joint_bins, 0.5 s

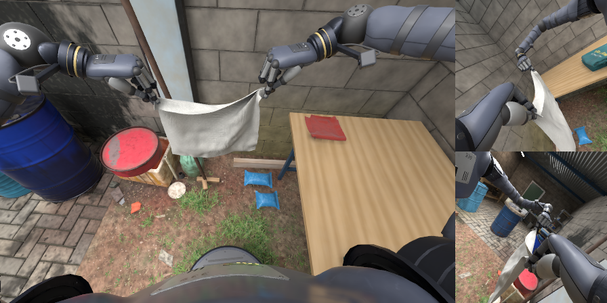R joints 120 52 -124 95 -9 58 95, 493 -134 1214, -3 42 -91, -9 90 42, 0, tips 6 43 124, 19 42 122, 6 45 63, -10 43 56, -22 42 51. L joints 66 56 -49 102 124 -67 -45, 491 146 1215, 4 -42 -90, -9 90 -43, 0, tips 12 -42 125, 17 -50 125, 6 -45 63, -10 -43 56, -22 -42 51. Torso joints 796. Base. Head -5 55. Camera 122 -6 1496, 57 -5 -82, -9 -100 0

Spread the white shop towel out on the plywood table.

128 128 128 128 128 129 128 0 128 128 128 128 128 128 128 128 128 128 128 128 128 128 128 128 127 128 128 127 128 129 0 128 128 128 128 128 128 128 128 128 128 128 128 128 128 128 128 128 128 137 128 128
